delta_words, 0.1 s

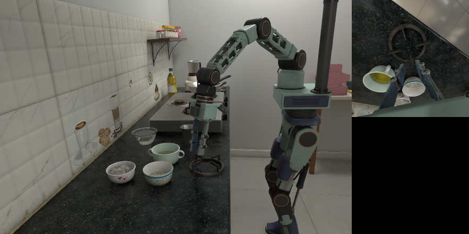R 59 404 884, -19 97 -13, 54 -1 -84, 35. Base. Camera 501, -2 29 96, 100 6 0

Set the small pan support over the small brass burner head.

R right 1 down 5 near 1 B500500500
